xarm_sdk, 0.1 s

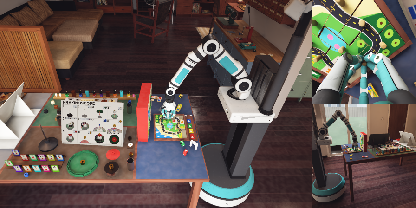R 537 -35 812, 0 0 -100, -19 -98 0, 14, tips 0 -15 146, 14 -5 146, 10 12 146, -8 11 146, -14 -4 146. Base. Camera 680 1213 1880, -3 -80 -60, -100 2 2
arm.set_servo_cartesian([536.7, -34.9, 811.6, -179.8, -0.1, -10.9])
arm.set_gripper_position(74)
arm.move_thumb(0.0, -14.9, 146.5)
arm.move_index(14.4, -4.5, 146.5)
arm.move_middle(9.9, 12.3, 145.8)
arm.move_ring(-8.3, 11.3, 146.2)
arm.move_little(-13.7, -4.4, 146.2)
base.move(0.0, 0.0, 0.0)

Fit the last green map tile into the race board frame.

arm.set_servo_cartesian([536.9, -35.3, 812.0, -179.8, -0.1, -10.9])
arm.set_gripper_position(80)
arm.move_thumb(0.0, -15.9, 146.8)
arm.move_index(17.2, -5.5, 146.6)
arm.move_middle(8.9, 11.7, 145.9)
arm.move_ring(-9.2, 13.2, 146.6)
arm.move_little(-14.7, -4.7, 146.4)
